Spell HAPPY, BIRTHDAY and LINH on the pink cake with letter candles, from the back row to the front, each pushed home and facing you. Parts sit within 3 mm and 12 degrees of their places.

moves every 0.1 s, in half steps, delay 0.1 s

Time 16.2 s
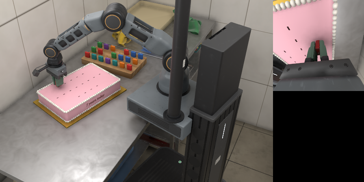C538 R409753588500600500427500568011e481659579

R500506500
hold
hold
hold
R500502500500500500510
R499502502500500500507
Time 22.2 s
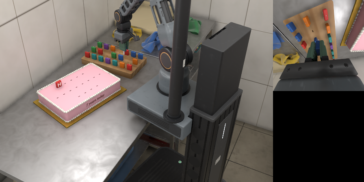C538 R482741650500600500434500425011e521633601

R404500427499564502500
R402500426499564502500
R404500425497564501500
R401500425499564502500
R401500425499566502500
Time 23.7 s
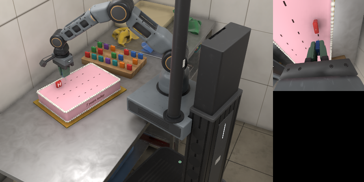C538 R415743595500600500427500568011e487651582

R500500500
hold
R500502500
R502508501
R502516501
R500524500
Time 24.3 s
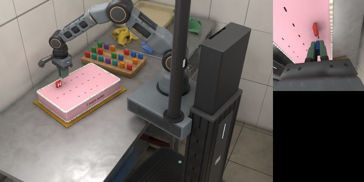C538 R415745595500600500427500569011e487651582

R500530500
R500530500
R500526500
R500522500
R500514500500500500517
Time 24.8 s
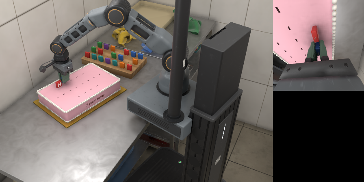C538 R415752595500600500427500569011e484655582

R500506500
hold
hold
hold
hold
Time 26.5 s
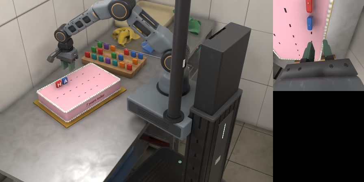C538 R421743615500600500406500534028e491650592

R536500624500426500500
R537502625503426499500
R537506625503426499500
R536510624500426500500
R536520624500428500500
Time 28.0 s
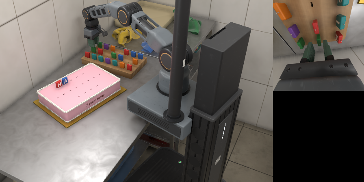C538 R442753685500600500452500413028e496676625

hold
R498512499
R498524499
R498534499
R498536499500500500472
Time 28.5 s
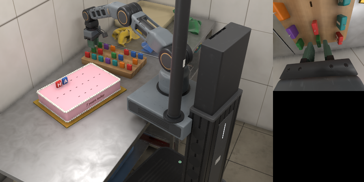C538 R441756685500600500452500412028e496678626

R498528499
R499516502
hold
hold
hold
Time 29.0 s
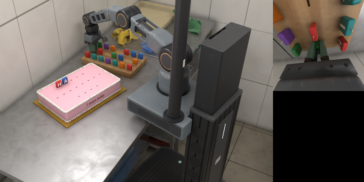C538 R441761685500600500452500412011e495681626

hold
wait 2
R501486498
R501468498
R500446500
R500432500
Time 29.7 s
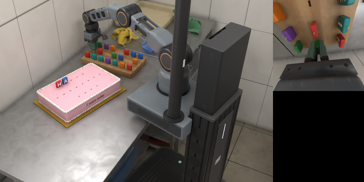C538 R441755685500600500452500412011e496677626

R500430500
R501440496498502499500
R499460480498512499500
R494480458500524500500
R489494426500542500500
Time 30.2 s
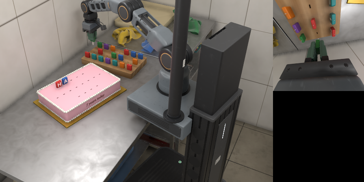C538 R441742680500600500444500417011e497667622

R484498396500560500500
R484500382500570500500
R483500376497572501500
R483500374497574501500
R483498374497574501500
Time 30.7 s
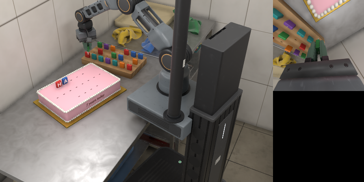C538 R436741649500600500406500467011e497651605

R484498372498574499500
R483500374498576499500
R477502379499576502500
R469504386499574502500
R460508404498570499500
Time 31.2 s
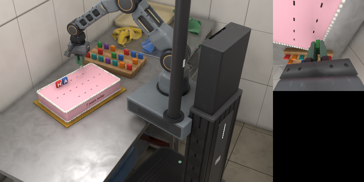C538 R430742615500600500407500536011e496644590

R452512423498564499500
R459510446497548501500
R475504469499530502500
R487502487500516500500
hold
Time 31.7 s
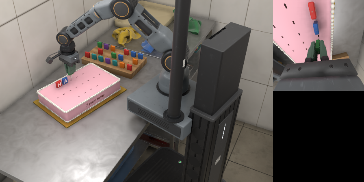C538 R422744602500600500428500569011e491648585

hold
hold
R502504501
R502510501
R502520501
R500528500
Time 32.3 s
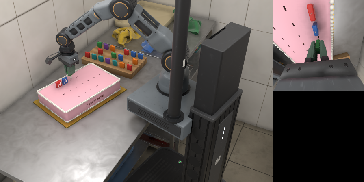C538 R422745602500600500427500569011e490649585

R500530500
R502528501
R502522501
R502516501
hold
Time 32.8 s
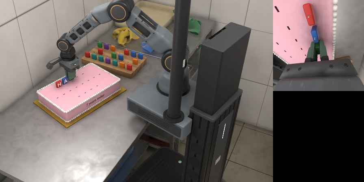C538 R422752602500600500427500569011e488651586

hold
R500504500500500500510
R500504500500500500507
hold
R502502501
hold
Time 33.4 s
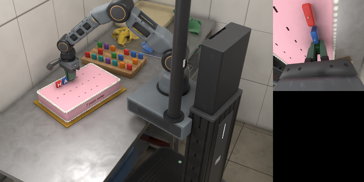C538 R422753602500600500427500569018e488652586

hold
R498496499500500500510
R498488499
R500476500
R502464501
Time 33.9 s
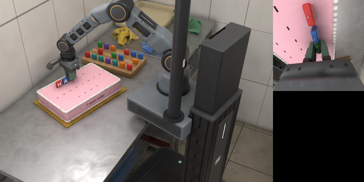C538 R422750602500600500427500569018e488650585

R506458506500496500500
R516466523500482500500
R532480545500466500500
R553492573500444500500
R570498594502426501500
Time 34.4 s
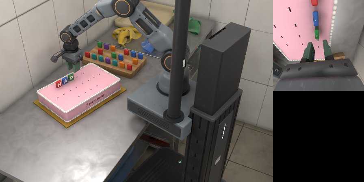C538 R429743612500600500412500548028e495645589

R578500604502418501500
R581502606501414498500
R580506608501414498500
R580510608500414500500
R583520610502412501500
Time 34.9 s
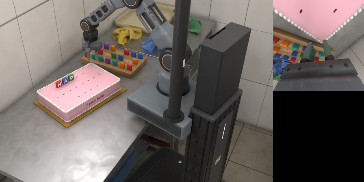C538 R450744640499600499404499471028e505642601

R583530607503414499500
R576536603503418499500
R568534593501426498500
R550524569501444498500
R534516544503464499500
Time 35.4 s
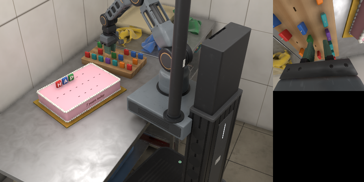C538 R470752666499600499445499416028e511647615

R514508519503484499500
hold
hold
R500500500500500500500
hold
hold
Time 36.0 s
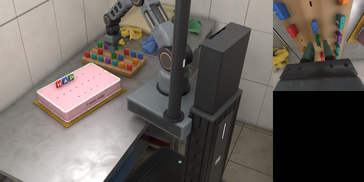C538 R472753668500600500452500412028e511648617

R500510500
R500524500
R499534502
R499538502500500500472
R500528500
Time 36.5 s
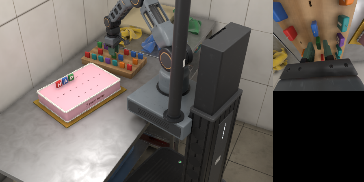C538 R472759668500600500452500412028e509652619

R501516498
hold
R500502500
hold
hold
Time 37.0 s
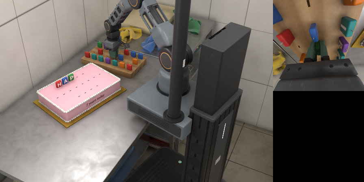C538 R472762668500600500452500412012e509653620

hold
hold
R500486500
R500468500
R500444500
R500428500
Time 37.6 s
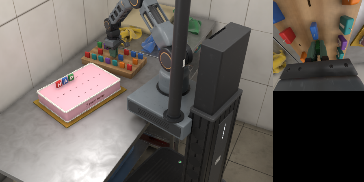C538 R472757668500600500452500412011e511649617

R500426500
R498434496500502500500
R489458483500514500500
R477482466498528499500
R459496439498550499500
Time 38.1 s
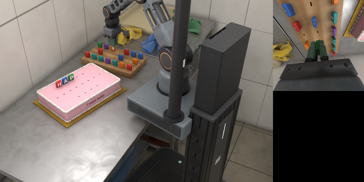C538 R469741664500600500442500418011e513642611

R442500417500570500500
R434500404500582500500
R430500399499588502500
R430500399499590502500
R430498399499588502500
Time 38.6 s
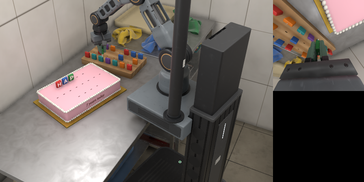C538 R452741639500600501402500480011e507640599

R428502398497588501500
R428504402497588501500
R428508409499584502500
R433510420499576502500
R449510443499558502500
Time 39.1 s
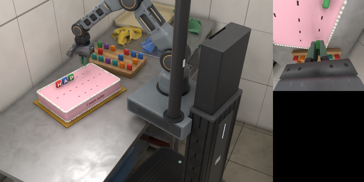C538 R433743614500600500417500555011e497643589

R467506466499536502500
R484502485499518502500
hold
hold
hold
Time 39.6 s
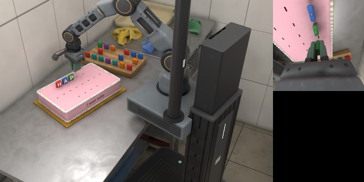C538 R428744609499600500427500569011e495645587

hold
R500508500
R500516500
R500524500
R499530502
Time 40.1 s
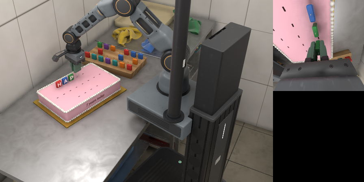C538 R428747609499600500427500569011e493646588

R500532500
R500526500
R500520500
R500514500500500500517
R500508500
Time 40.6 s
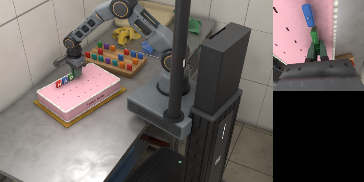C538 R428753609499600500427500569011e491649589

hold
R500502500
hold
hold
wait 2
R500488500
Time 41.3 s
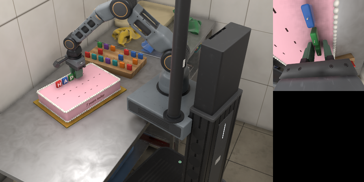C538 R428754609500600500427500569028e491649589

R502474501
R502460501500498500500
R505456503501494498500
R522464514501480498500
R546478528500458500500
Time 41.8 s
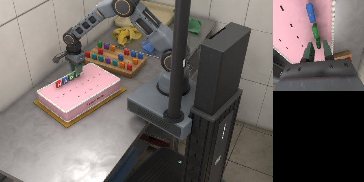C538 R429745609500600500425500566028e495644588

R575490547500432500500
R595498560500410500500
R607506566500400500500
R611512568501396498500
R611522568501396498500
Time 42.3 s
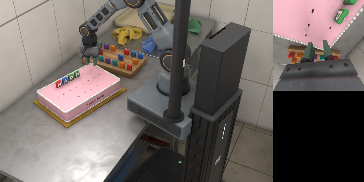C538 R452744624499600499400499497028e509636594

R611530568501396498500
R607534566501398498500
R597532559501408498500
R572524543501432498500
R545516527501458498500
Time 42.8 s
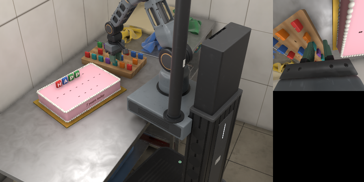C538 R480751641500600499440499420028e518636602

R520508513503480499500
hold
hold
R500500500500500500500
hold
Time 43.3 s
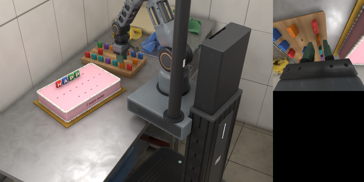C538 R484753643500600500452500412028e518636603

hold
R499512502
R499524502
R500536500
R501540498500500500472
R500530500
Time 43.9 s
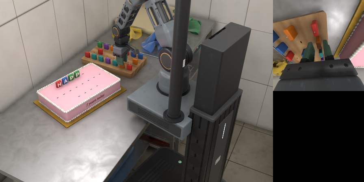C538 R484759643500600500452500412028e515639607

R499516502
hold
hold
hold
hold
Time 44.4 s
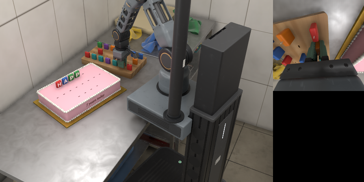C538 R484762643500600500452500412011e514640608

hold
R500486500
R500468500
R501444498
R501428498
R500426500
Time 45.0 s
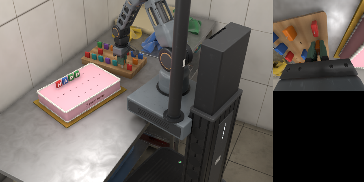C538 R484753643500600500452500412011e519635602

R496434499498504499500
R483458493498518499500
R462482485500536500500
R434496473500562500500
R410500462499586502500
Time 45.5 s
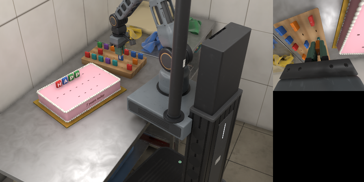C538 R478741641500600500435500424011e520632597

R394500457499600502500
R389500454499606502500
R392502450499608502500
R396504446499608502500
R410508441499602502500
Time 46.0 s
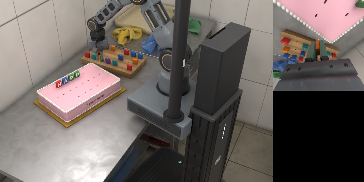C538 R450741628500600500400500509011e505639594

R424512441499594502500
R448510452499570502500
R469506470499544502500
R485502486499522502500
hold
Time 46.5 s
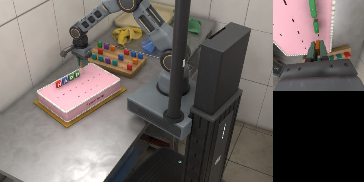C538 R435743616500600500427500568011e498643590

hold
hold
R502508501
R502518501
R502526501
R500528500
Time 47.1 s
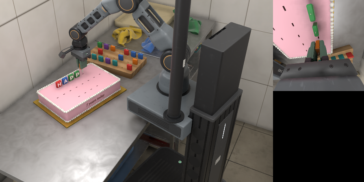C538 R435746616500600500427500568011e497644591

R500530500
R500528500
R500520500
R500514500501500498517
R500508500
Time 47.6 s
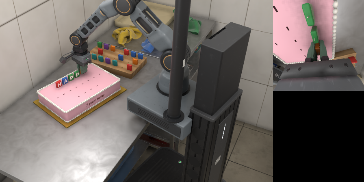C538 R435753616500600500427500568011e494647592

hold
hold
hold
hold
hold
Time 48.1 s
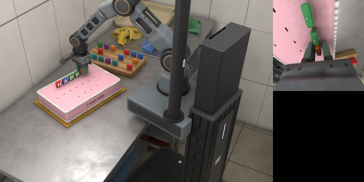C538 R435754616500600500427500568028e494647592

hold
R500488500
R502474501
R502460501
R502454504500496500500
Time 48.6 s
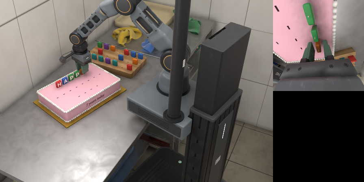C538 R435749616500600500427500568028e496645591

R512464515500480500500
R525478531500458500500
R538492551500432500500
R550498566500412500500
R557504573500400500500
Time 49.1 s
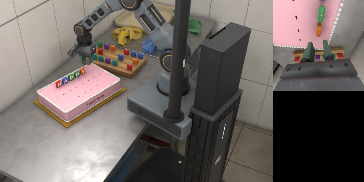C538 R443743627500600500403500526028e502641595

R559510575500396500500
R558522576501394498500
R556530575503396499500
R555534572503400499500
R551530565500410500500
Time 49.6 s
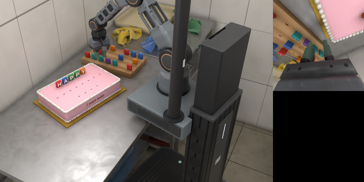C538 R458749647500600500424500435028e507643605

R536524547500432500500
R521514530503458499500
R510506514503478499500
hold
hold
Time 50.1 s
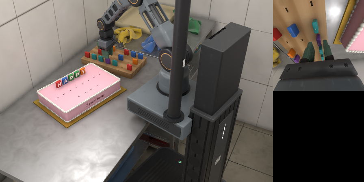C538 R464753654500600500452500412028e508645610

hold
hold
R499512497
R499526497
R500538500
R500540500500500500472
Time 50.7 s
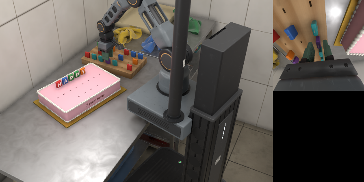C538 R464759654500600500452500412028e506647611

R500530500
R500516500
R500506500
hold
hold
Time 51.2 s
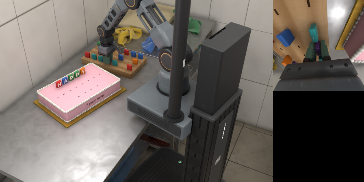C538 R464762654500600500452500412012e505650613

hold
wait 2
R500484500
R500466500
R500444500
R500428500
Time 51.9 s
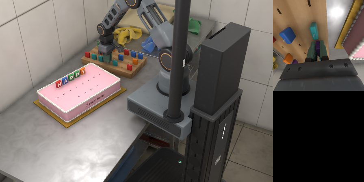C538 R464757654500600500452500412011e507646610

R500426500
R499436497498502499500
R492458483498510499500
R479480462500522500500
R462494434500538500500
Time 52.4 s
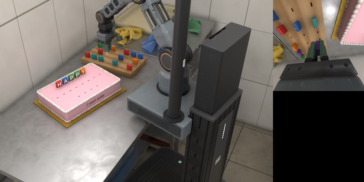C538 R463741651500600500447500415011e511640604

R448500411500552500500
R441500397500560500500
R438500390499562502500
R439500388499564502500
R439500388497566501500
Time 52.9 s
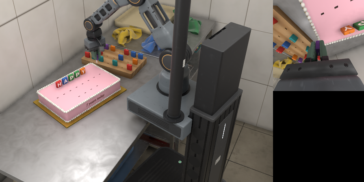C538 R448741625500600500412500452011e505638592

R438500390497564501500
R437500389499564502500
R437500389499564502500
R438500387497566501500
R436502391497566501500
